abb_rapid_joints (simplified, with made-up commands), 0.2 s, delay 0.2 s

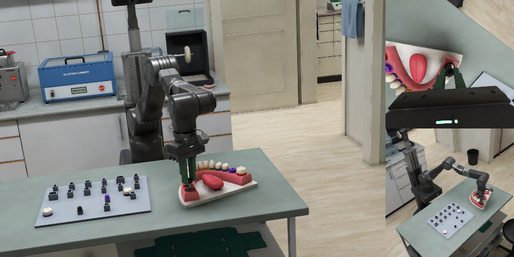R joints -16 58 31 0 91 -22, 753 130 959, 0 0 -100, 61 -79 0, 20. Torso joints 377. Base. Camera 2191 44 1567, -95 7 -30, 10 99 -8
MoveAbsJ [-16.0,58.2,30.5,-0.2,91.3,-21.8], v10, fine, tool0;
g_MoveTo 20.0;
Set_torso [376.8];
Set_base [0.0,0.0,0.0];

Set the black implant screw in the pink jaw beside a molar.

MoveAbsJ [-15.9,58.4,30.5,-0.2,91.2,-21.8], v10, fine, tool0;
g_MoveTo 0.0;
Set_base [0.2,0.0,0.0];
